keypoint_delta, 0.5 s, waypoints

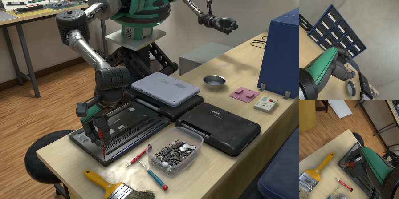R -144 489 596, 22 97 -4, -84 21 51, 10, tips 16 32 124, 24 58 125, 6 56 124, -10 44 56, -22 42 50. L 365 377 1313, -19 2 -98, -98 3 20, 42, tips 15 -18 124, 23 -75 126, 6 -75 125, -10 -40 66, -21 -39 60. Base. Camera 584, -1 51 86, 100 2 0

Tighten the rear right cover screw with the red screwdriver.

R506500474475503576489499527t501517494i498491496m500495497r500500500l500500500 L500500500496500501505500500t500500500i500500500m500500500r500500500l500500500 B500500500
